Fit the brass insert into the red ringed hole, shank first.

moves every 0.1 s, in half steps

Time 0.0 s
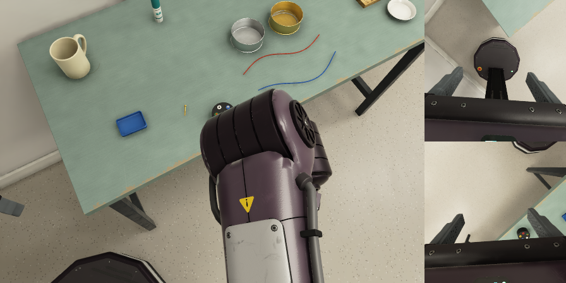C569 R518632274500600500404500528110e509557200 L401636276500600500596500472110e330559293

R496498498 L496500498
R496502498 L496504498
R497514499e499516506 L497516499e501518502
R499530498e499532506 L499530498e502534499
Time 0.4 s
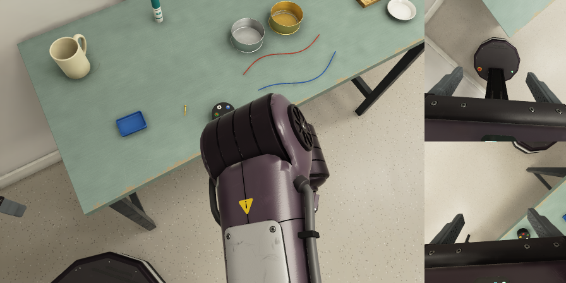C569 R518635274500600500404500528110e510558200 L401639276500600500596500472110e330561294

R499544498e501542504 L499544498e503544501
R497550499e503546505 L499552498e503548505
R496546498e501544504 L496548498e502546503
R498540497e499540503 L496542498e500544500
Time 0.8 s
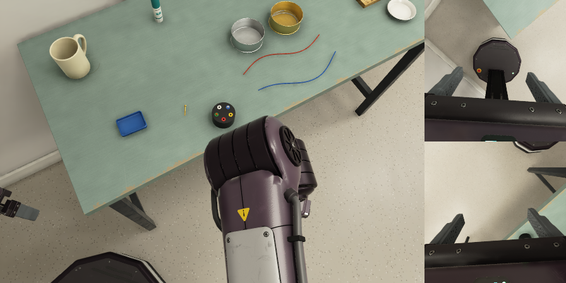C569 R518645274500600500404500528110e510568200 L402649276500600500596500472110e330571294

R498538497e499540506 L496538498e500542500
R496540498e499540506 L496540498e501542502
R497538499e499540506 L497538499e500540500
R499534498e499538506 L499536498e500540500
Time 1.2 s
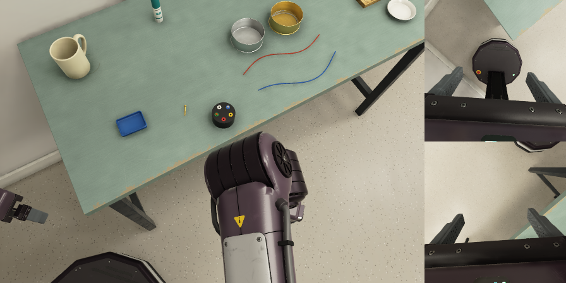C569 R518654274500600500404500528110e510577200 L401658276500600500596500472110e330580294

R498524497e496534505 L499526498e499536496
R496510498 L497512499
hold
hold
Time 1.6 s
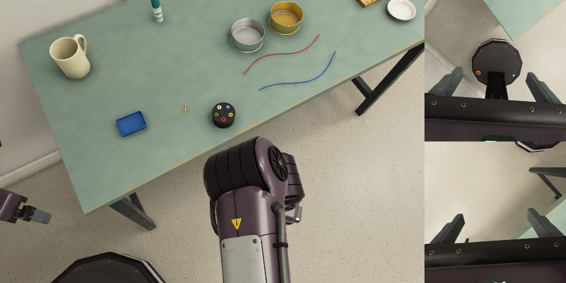C569 R518657274500600500404500528110e509582200 L401661276500600500596500472110e330584293

hold
hold
hold
R499498498
R502498499503502501500
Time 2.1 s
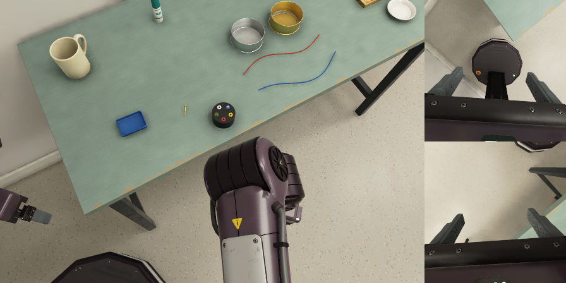C569 R518657274500600500404500528110e509582200 L401661276500600500596500472110e330584293

R504498499504504499500
R508498502506506501500
R512496504508508502500
R518496505511510502500
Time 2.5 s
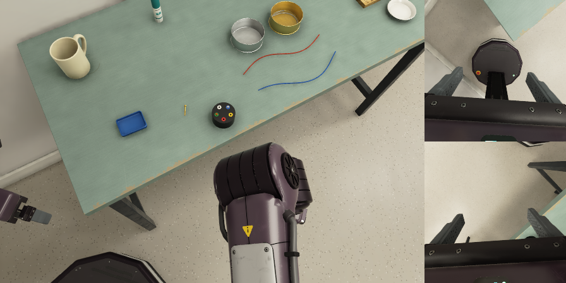C569 R520657275499600505405497532110e511584198 L401661276500600500596500472110e330584293

R520496506512512504500
R523496506513514506500e508514483
R526498507515518505500e508516480
R528498510518520505500e512526478
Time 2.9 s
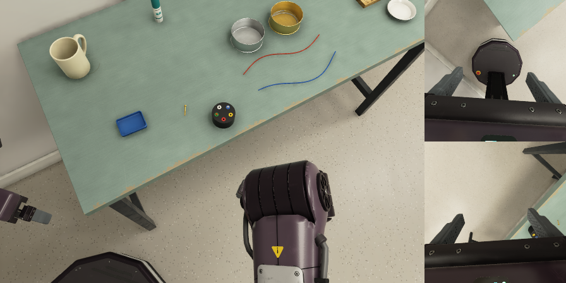C569 R525657276496599513409491540110e513588193 L401661276500600500596500472110e330584293

R532498512519520507500e515532476
R535500513520522508500e515536476
R536502515523524509500e515542476
R535506517524524511500e516548477
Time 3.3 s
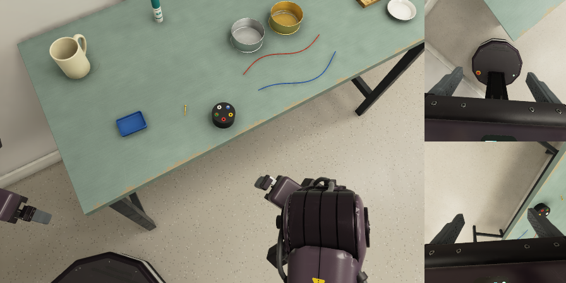C569 R534657280494595531419477554110e516596187 L401661276500600500596500472110e330584293

R535506520523526513500e517554479
R534510523524526515500e515554483
R533512528525526517500e515562486
R530514535527528518500e514566496
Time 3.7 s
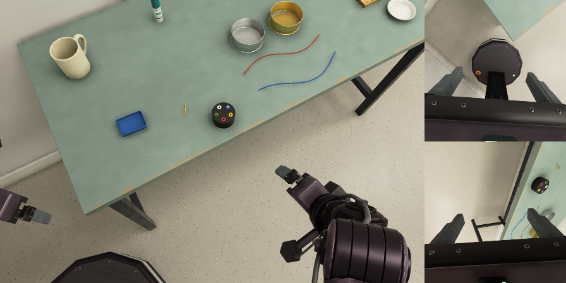C569 R542660286491587549435457563110e520609183 L401661276500600500596500472110e329584293

R526518540526528521500e512568500
R519520547524528522500
R513522556525528524500e508576516
R507522565525526527500e508582526
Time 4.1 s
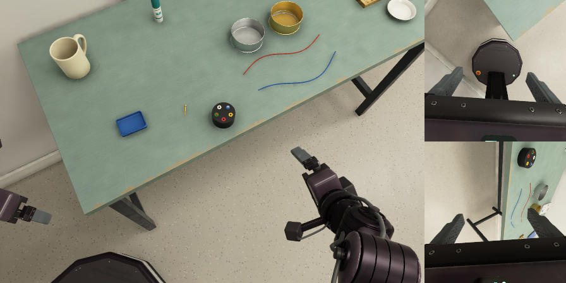C569 R547664297489574567458436564110e522625184 L401661276500600500596500472110e329584293

R498522573523524528500e501580535
R486514591524524530500e500574548
R472518600521522529500e495574558
R456522611522512519500e490572569
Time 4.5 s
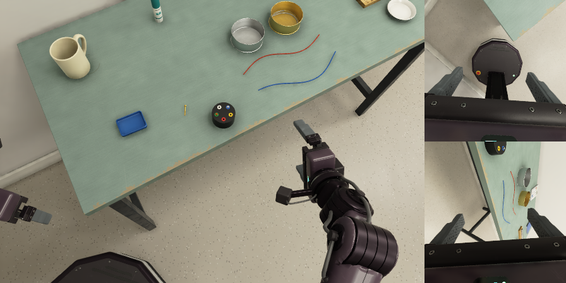C569 R547669313488560579482420558110e522641194 L401661276500600500596500472110e329584293

R431540617521494496500e486562574
R411552619518482473500e483550576
R393550618518478462500e478542579 L498498497
R380542615519476456500e474534584
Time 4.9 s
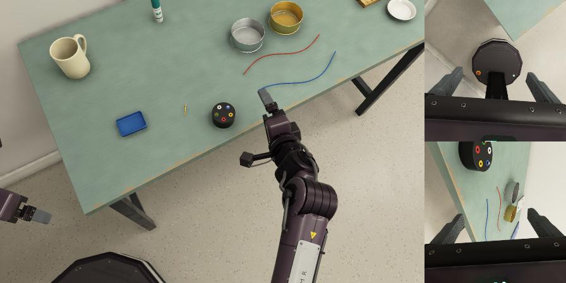C569 R528679343486548586470415543110e519652210 L401661276500600500596500472110e329584293

R363532612519474452500e469526587
R350520606519472449500e464518591
R339508601521472448500e460510591
R330496591523472444500e455500592
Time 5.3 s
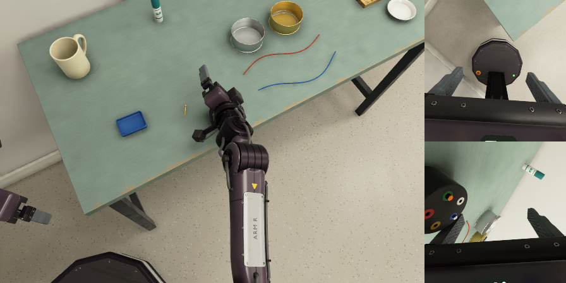C569 R496684368484541590433428521110e511656229 L401661276500600500596500472110e330584293

R322486579525472440500e450494591
R319474567528474436500e445484591
R320470554528476434500e440474587
R355480545521490434500e434470585
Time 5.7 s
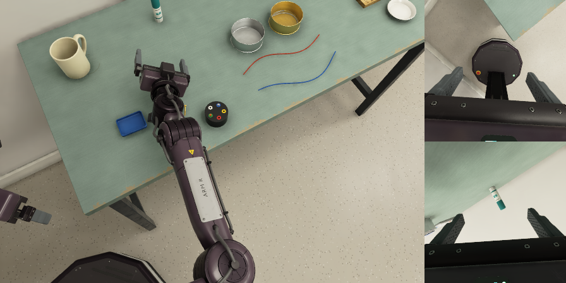C569 R457680384483531593406466494110e500652249 L401661276500600500596500472110e330584293

R441512534502516441500e435476569
R520536523486540454500e440486551 L499500498
R558536508484552461500e444490542
R565522493485554462500e444490539
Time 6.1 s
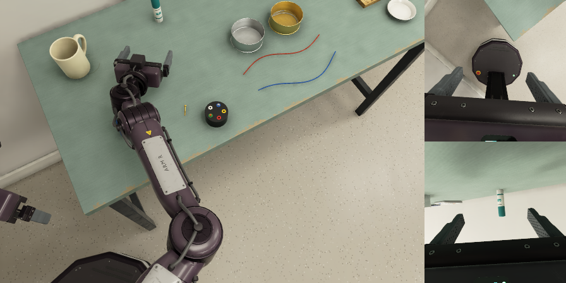C569 R455685390518537591402503518110e488648261 L401661276500600500596500472110e330584293

R568498484489556464500
R573474476495558467500
R576454467500562471500
R575442453505566475500
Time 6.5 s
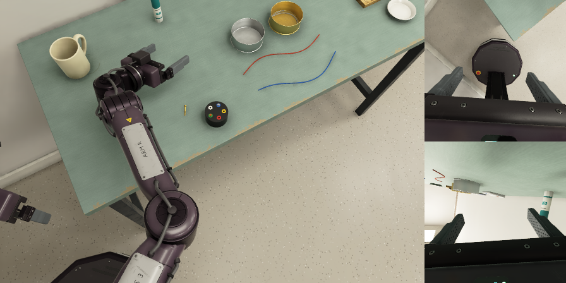C569 R471680386562531572422526557110e478646267 L401661276500600500596500472110e330584293

R563436439506566477500
R550432431511566483500
R536432435525566510500
R529448457544556538500
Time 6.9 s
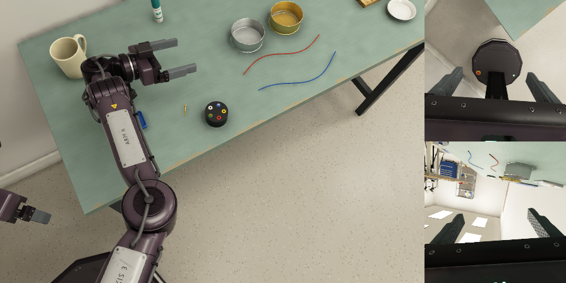C569 R482665373591520536460522589110e469642271 L401661276500600500596500472110e330584293

R525470476551544552500
R524484482551540552500
R520490482549540552500
R517496482544540548500e489490505
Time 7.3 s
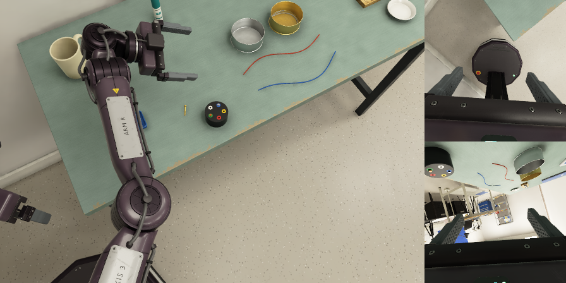C569 R487660369587546519492475597110e465641272 L401661276500600500596500472110e330584293

R514502481540542546500e491488504
R513508480534542545500
R508514480530542542500
R504516481526542540500
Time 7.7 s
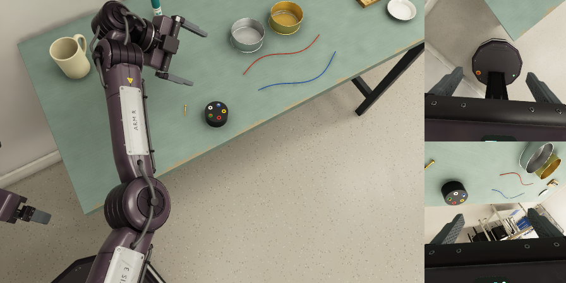C569 R489662366571570508534455582110e464640273 L401661276500600500596500472110e330584293

R500518481524542540500
R497518481521540536500
R494520480518540534500e497494502
R491522479512538533500
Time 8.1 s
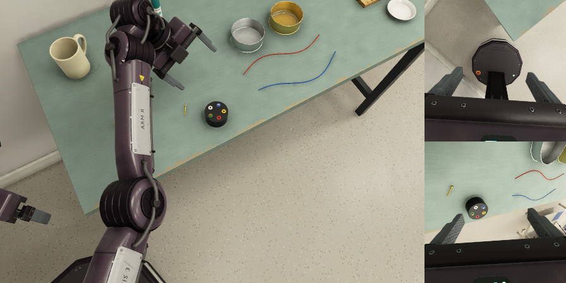C569 R489667363550586502570458558110e463640273 L401661276500600500596500472110e330584293

R488520482510536529500
R486520483509534528500
R485518484506532527500
R483518485505530526500
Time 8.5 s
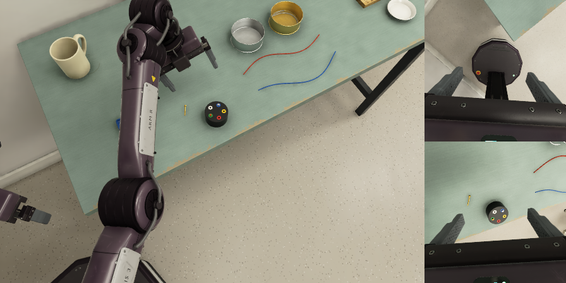C569 R486672360529596497590473534110e462639273 L401661276500600500596500472110e330584293

R483514485503526522500e497492502
R483514485500524519500e500498500
R484512487500522519500e498494501
R485512488499520517500
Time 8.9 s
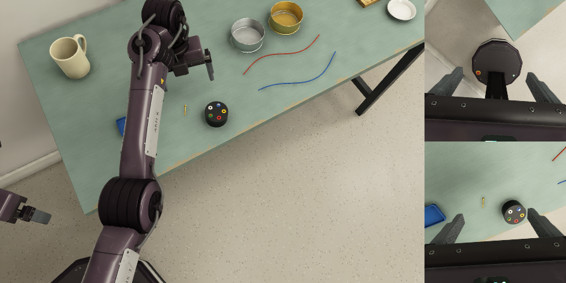C569 R482675358513599494598488516110e462639273 L401661276500600500596500472110e330584293

R486510490500516514500
R486506490500514512500
R489504491498512508500
R492504491499508506500
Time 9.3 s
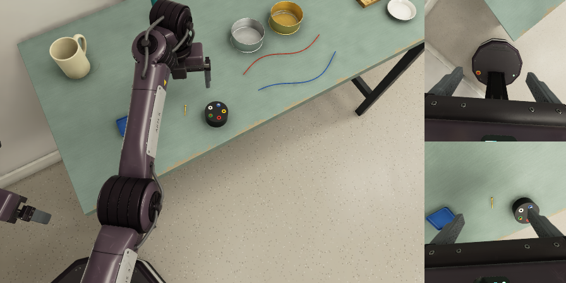C569 R480677357504600493600497505110e461638274 L401661276500600500596500472110e330584293

R494502492501506504500
R497502492501504504500
hold
R499498496500500500500
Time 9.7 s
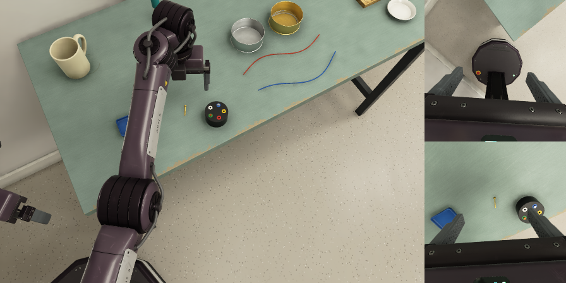C569 R479678357500600492600500501110e461639273 L401661276500600500596500472110e330584293

hold
R498498494
R500498493500500500460
R500498493500500500460
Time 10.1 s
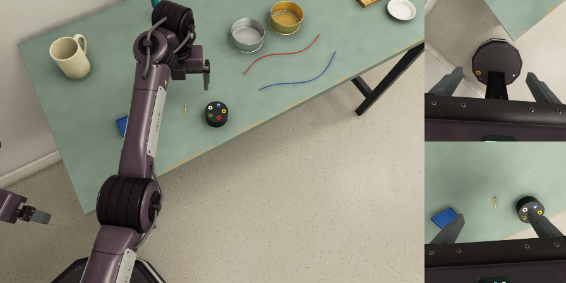C569 R479678357500600492600500501110e461639274 L401661276500600500596500472110e330584293

R499498496500500500460
hold
R498498494500500500460
R500498493500500500460
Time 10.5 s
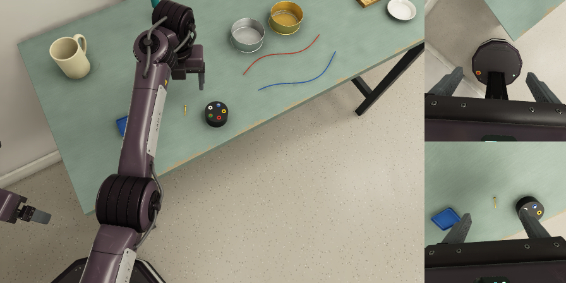C569 R479678357500600492600500501077e461638274 L401661276500600500596500472110e330584293

R500498493500500500460
R501498494502500499460
R499500496502500499468
R498498494500500500500
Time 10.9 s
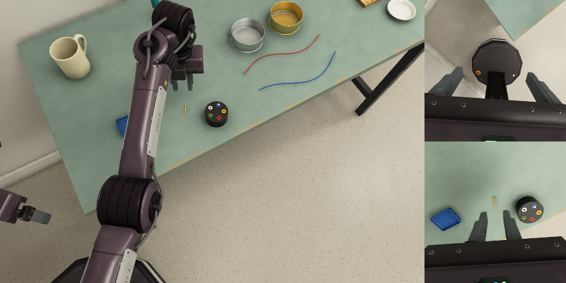C569 R479678357500600492600500501027e461639274 L401661276500600500596500472110e330584293

hold
hold
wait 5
R500506493
R499516491
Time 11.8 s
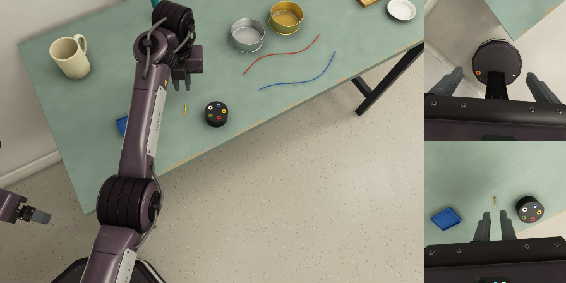C569 R479678357500600492600500502016e461639273 L401661276500600500596500472110e330584293

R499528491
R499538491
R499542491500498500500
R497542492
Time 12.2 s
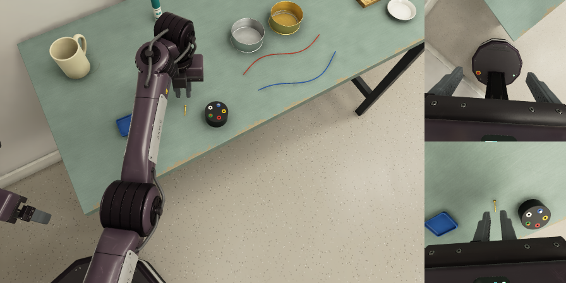C569 R479685356500600492600500502016e461644272 L401661276500600500596500472110e330584293

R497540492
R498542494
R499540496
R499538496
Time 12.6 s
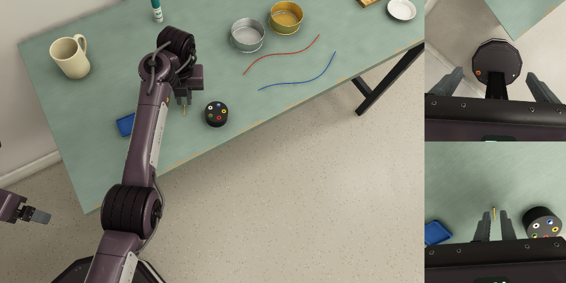C569 R478696355500600492600500502016e460647272 L401661276500600500596500472110e330584293

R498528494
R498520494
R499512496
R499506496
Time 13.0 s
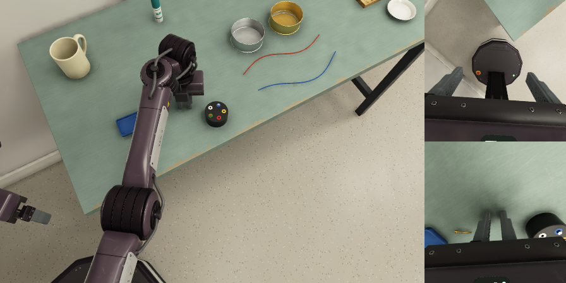C569 R478701355500600492600500502016e460648271 L401661276500600500596500472110e330584293

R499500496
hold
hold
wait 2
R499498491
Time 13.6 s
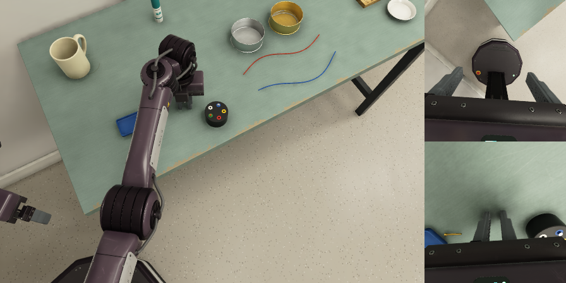C569 R478702355500600492600500502016e460648272 L401661276500600500596500472110e330584293

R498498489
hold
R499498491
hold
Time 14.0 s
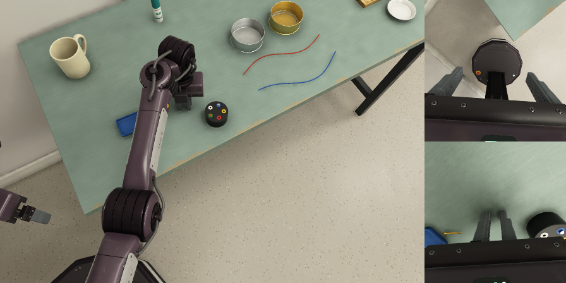C569 R478702355500600492600500502016e460650271 L401661276500600500596500472110e330584293

hold
R499496496 L501496497
R499484496e499478503 L501486497e501490502
R499468496e499462503 L499470498e501472502
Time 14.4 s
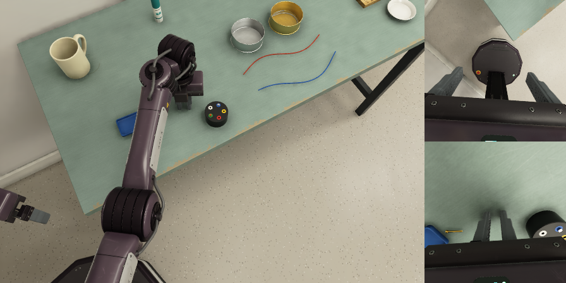C569 R478700355500600492600500502016e460650271 L401660276500600500596500472110e330583293

R499454496e499450503 L499456498e500460500
R500446493e499448503 L499448496e499456498
R500450493e499450503 L501450497e500458500
R499454496e499450503 L499456498e501460502
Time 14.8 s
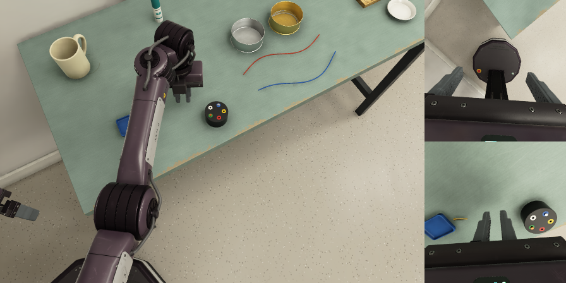C569 R478689354500600492600500502016e460640271 L401648276500600500596500472110e329573293

R499458496e499450503 L499460498e501462502
R499460496e499450503 L501462497e501464502
R499470496e499454503 L501470497e503466505
R499484496e498466501 Le503480505
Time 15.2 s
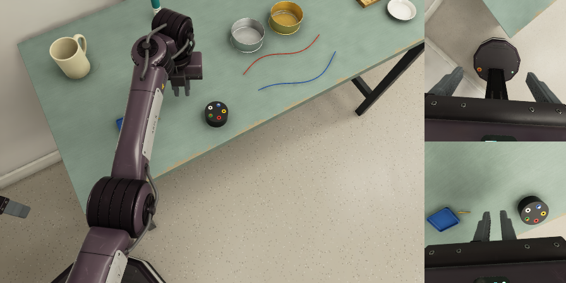C569 R478682355500600492600500502016e460632271 L401641276500600500596500472110e330565293

Re499482503
L499498498
L499496498
hold
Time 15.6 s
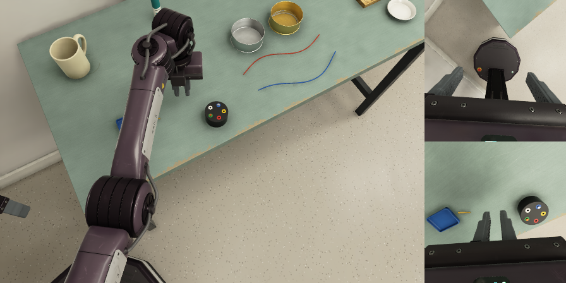C569 R478682355500600492600500502016e460630271 L401641276500600500596500472110e330564293

R497496492500500500514
R491496489502492499500
R482496488502484499500
R476494485502468499500
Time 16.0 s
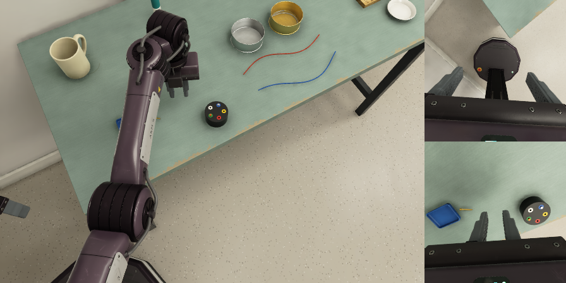C569 R475681354501600493599499512030e459634269 L401641276500600500596500472110e330564293

R471492485502452499500
R468494485501444497500
R466496484501440497500
R465498483499438498500
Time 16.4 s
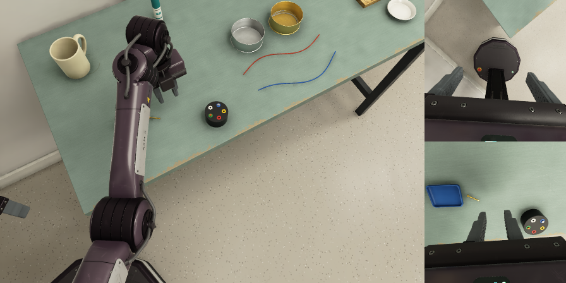C569 R469680351506600495588497548030e458643265 L401641276500600500596500472110e330564293

R465500483498440497500
R466504484497440495500
R467508486497438495500
R470512487497438495500
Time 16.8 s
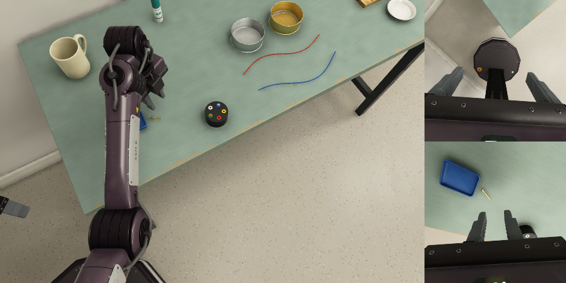C569 R461682348512599497551496586030e456649262 L401641276500600500596500472110e330564293

R471516488495440496500
R473524489495440496500
R479532490494442494500
R485544491495458496500
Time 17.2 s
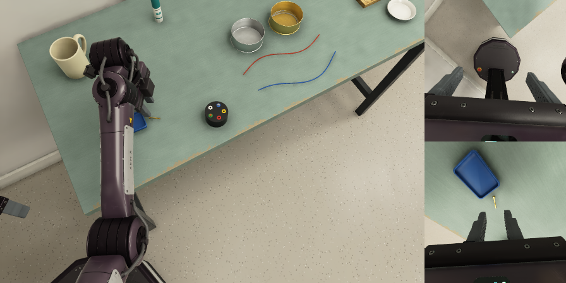C569 R456688347517599499510499600030e454654259 L401641276500600500596500472110e330564293

R488554493498478497500
R492542496
R498522497
R501506497501500502500
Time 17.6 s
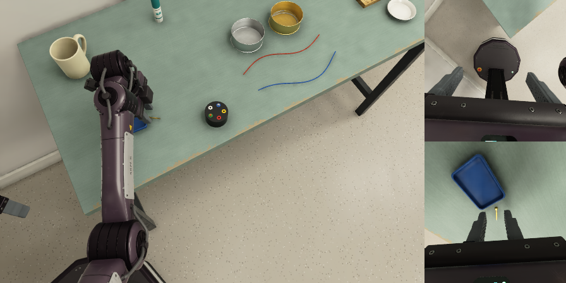C569 R454696346518598500504500600030e453656257 L401641276500600500596500472110e330564293

hold
R501498497
hold
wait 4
R500496500
